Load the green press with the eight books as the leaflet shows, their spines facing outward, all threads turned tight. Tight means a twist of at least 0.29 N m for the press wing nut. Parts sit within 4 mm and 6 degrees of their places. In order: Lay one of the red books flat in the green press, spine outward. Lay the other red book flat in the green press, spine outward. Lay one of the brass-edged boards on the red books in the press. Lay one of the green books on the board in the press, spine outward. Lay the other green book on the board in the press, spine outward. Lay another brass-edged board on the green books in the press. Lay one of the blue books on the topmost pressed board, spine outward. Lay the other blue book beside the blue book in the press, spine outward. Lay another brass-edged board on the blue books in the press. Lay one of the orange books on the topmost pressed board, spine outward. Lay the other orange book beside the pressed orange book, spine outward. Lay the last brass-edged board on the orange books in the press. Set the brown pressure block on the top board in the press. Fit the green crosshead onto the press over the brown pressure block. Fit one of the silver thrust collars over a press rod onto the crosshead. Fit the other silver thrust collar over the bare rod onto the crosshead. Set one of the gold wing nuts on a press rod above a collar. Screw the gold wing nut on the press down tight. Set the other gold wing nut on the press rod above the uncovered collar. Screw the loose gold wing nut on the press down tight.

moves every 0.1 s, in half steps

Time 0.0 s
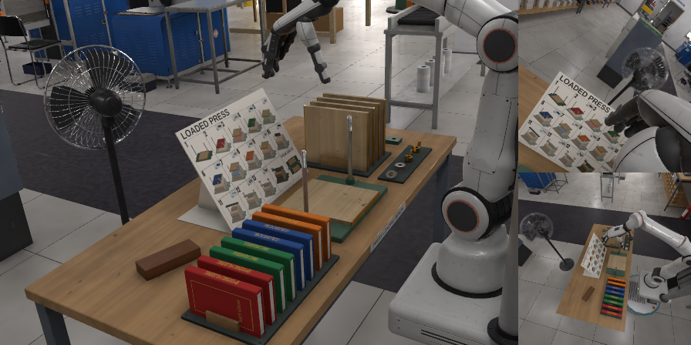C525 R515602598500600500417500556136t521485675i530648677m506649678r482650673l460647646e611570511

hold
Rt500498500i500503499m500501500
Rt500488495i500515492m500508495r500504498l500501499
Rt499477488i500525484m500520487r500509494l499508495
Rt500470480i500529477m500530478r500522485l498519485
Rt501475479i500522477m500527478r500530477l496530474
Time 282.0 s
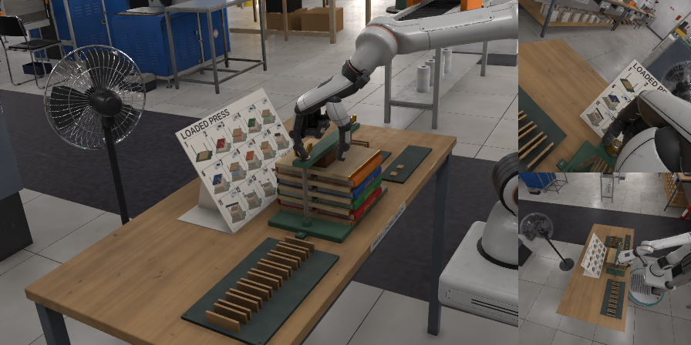C525 R524640562501600501406500534046t521518677i522609678m509562605r486557594l470556585e659572537

R475500554499490502500i501505500
R501500560499490502500i500506500
R526498556499492502500i499506500
R544498538502494501500i498505500
R555498516502494501500
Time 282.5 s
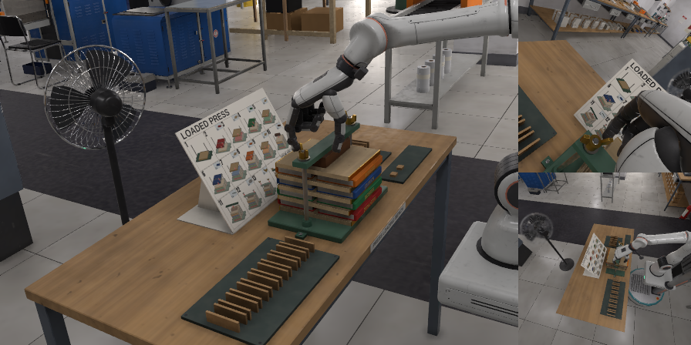C525 R526640575500600500403500525051t521518677i523618678m509562605r486557594l470556585e656572534

R553500489500492500500i498499500
R543500469500492500500i498496500
R519500454501492498500i499493500
R497500450500492497500i501491500
R470500456497490498500i503493500
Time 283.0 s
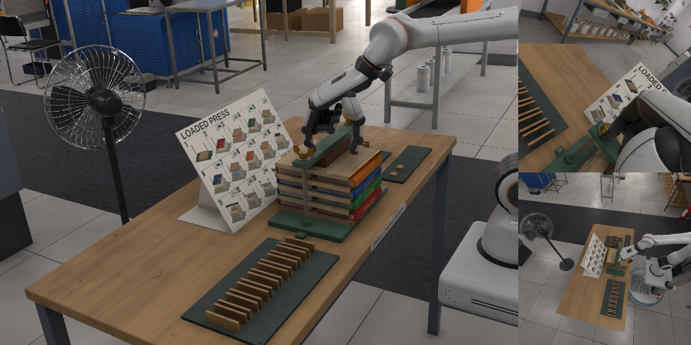C525 R533640567499600501402499518050t521518677i519617678m509562605r486557594l470556585e665574531

R453500473498490499500i503496500
R447502498498490499500
R449502525500488500500i502503501
R467502548500490500500i501505501
R489500559499492502500i500507501
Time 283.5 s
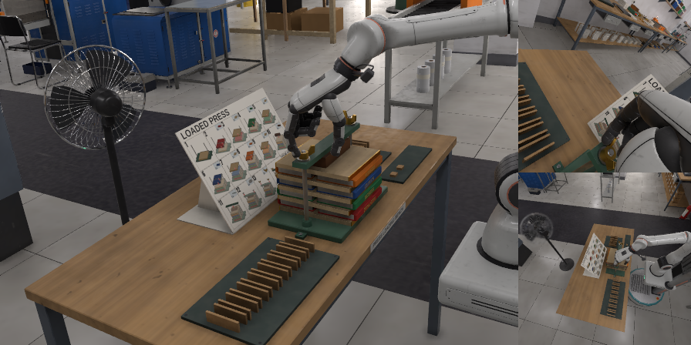C525 R522640568501600501400501509047t522518677i523610678m509562605r486557594l470556585e653571535

R514498558499492502500i499507500
R533498549500492500500i498506500
R543500529500494500500i498502500
R544500510502496501500i497497500
R538500496503496500500i497493500
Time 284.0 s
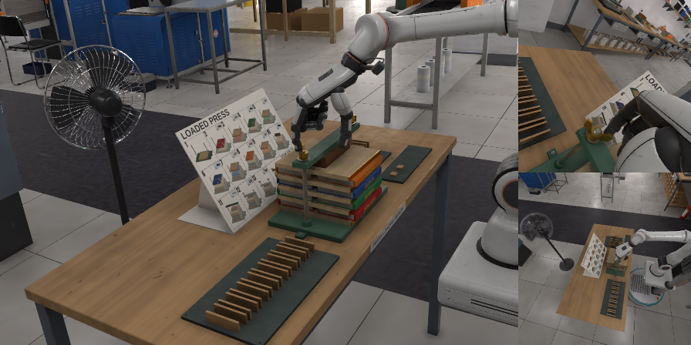C525 R528640577500600500400500502054t521518677i523624678m509562605r486557594l470556585e654571532

R528500489i498489500
R518500493500498497500i500485500
Ri502483500
R506500499498500499500i503481500
Ri503479499
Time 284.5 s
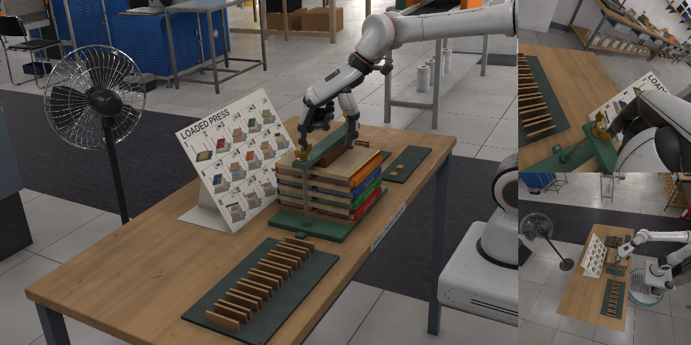C525 R532640576500600501400500500054t521518677i519625678m509562605r486557594l470556585e656572530

Ri504479499
Ri504479499
R508498496i504481499
R512498491500500500500i504480499
R512500487
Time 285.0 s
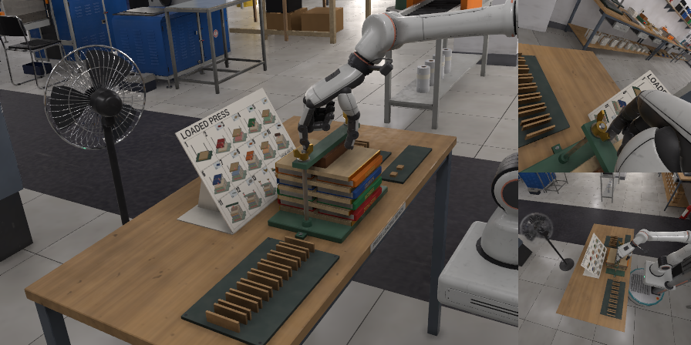C525 R532640576500600501400500501052t521518677i520620677m509562605r486557594l470556585e657572530

R512500484i504478499
R512498484498498499500i505477499
Ri506475499
Ri507474499
Ri507472498
R509500487i507471498
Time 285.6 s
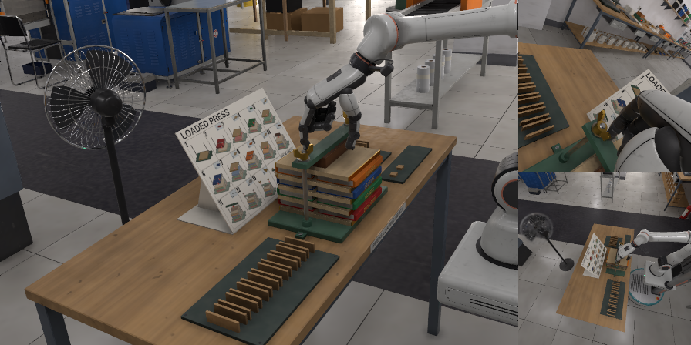C525 R533640575500600502400500503052t521518677i519621678m509562605r486557594l470556585e659573530

Ri507470498
Ri508469497
Ri508468497
Ri508467497
Ri507466496
Ri507465496
Ri507465495
Ri507464495
R507498490i507463495
R502494501i507463495
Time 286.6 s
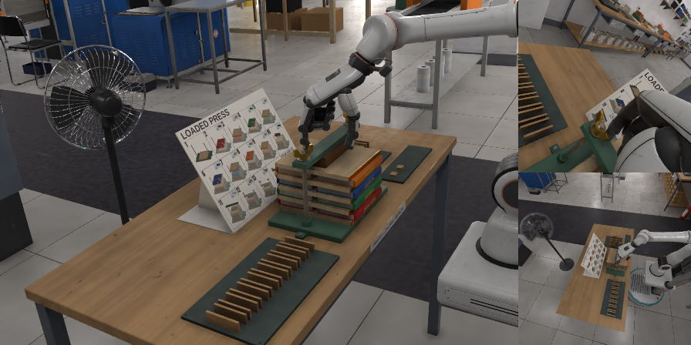C525 R532640576499600502400499504051t521518677i521619678m509562605r486557594l470556585e658573530

R498482506i506463494
R501462506
R510438497
R518420489i503476495
R524416488i498513503
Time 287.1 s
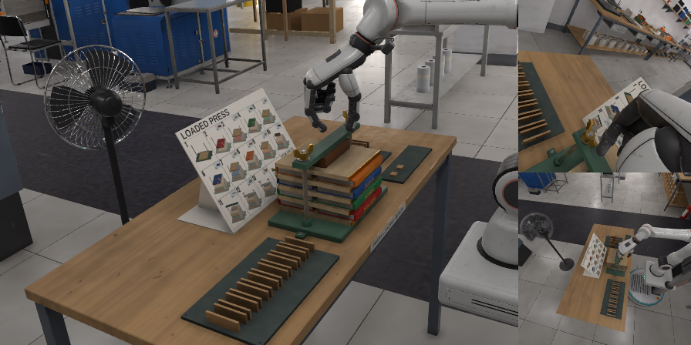C525 R533627576500600501400500501033t521518677i527583673m509562605r486557594l470556585e657572530

R529414484i495528506
R531424481i495528504
R526438485i497516501
R516462492
R506484499
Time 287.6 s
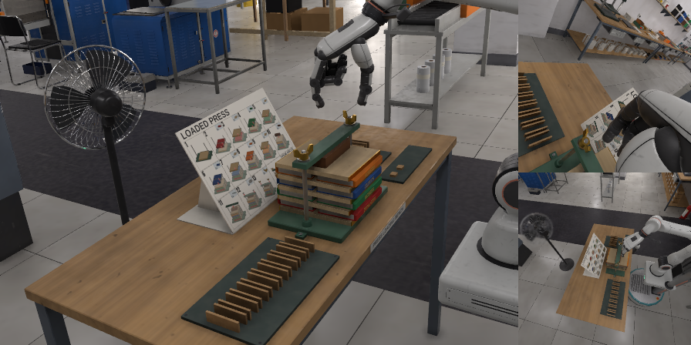C525 R539611572499600501400499501049t521518677i522614678m509562605r486557594l470556585e661574528

hold
hold
R502498501
hold
hold
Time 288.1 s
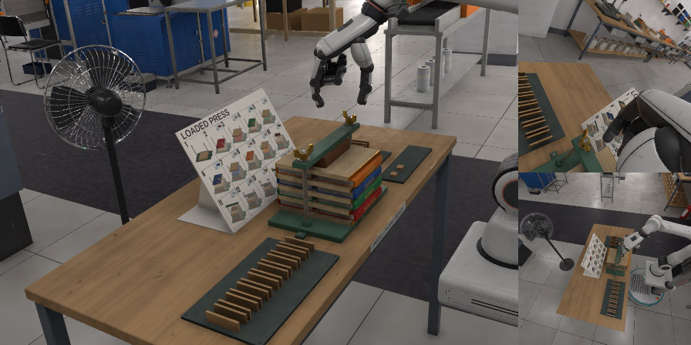C525 R539611572500600501400500501049t521518677i522615678m509562605r486557594l470556585e660573528

hold
hold
hold
hold
hold
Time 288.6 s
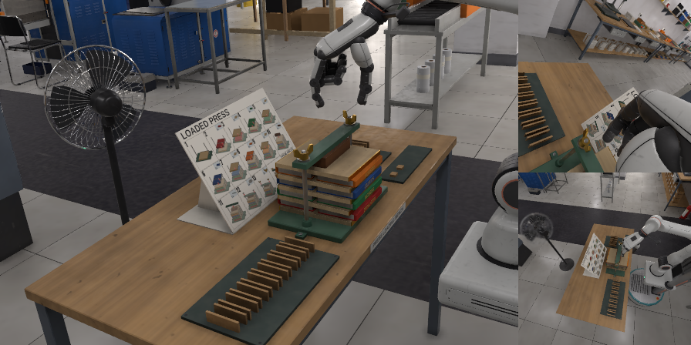C525 R539611572500600501400500501049t521518677i522615678m509562605r486557594l470556585e660573528

done
